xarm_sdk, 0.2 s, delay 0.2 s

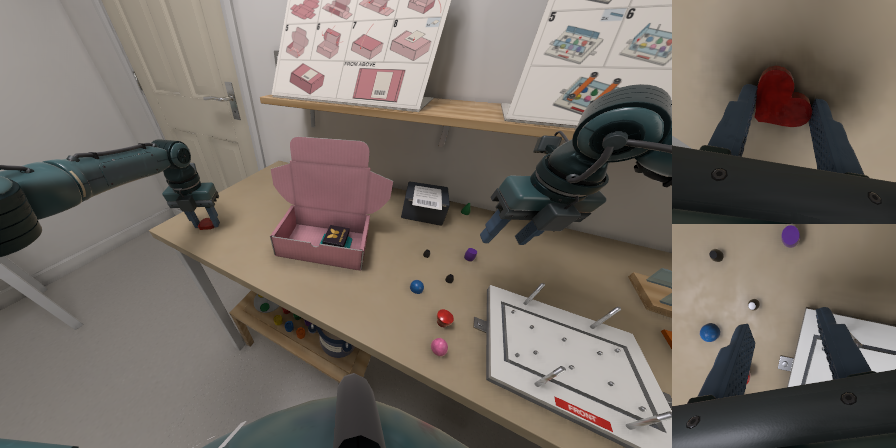R 438 -275 147, 25 -1 -97, 0 -100 1, 52. L 600 416 15, 7 1 -100, 15 -99 0, 44. Base. Camera 115 6 412, 78 6 -62, 7 -100 0
right.set_servo_cartesian([438.3, -275.4, 147.1, 179.6, -14.6, -0.1])
right.set_gripper_position(398)
left.set_servo_cartesian([600.4, 416.3, 14.8, 179.8, -4.3, 8.4])
left.set_gripper_position(338)
base.move(0.0, 0.0, 0.0)

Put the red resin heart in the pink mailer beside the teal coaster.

right.set_servo_cartesian([438.5, -275.0, 147.0, 179.6, -14.5, -0.2])
left.set_servo_cartesian([594.7, 399.4, 65.3, 179.8, -4.3, 6.9])
left.set_gripper_position(303)
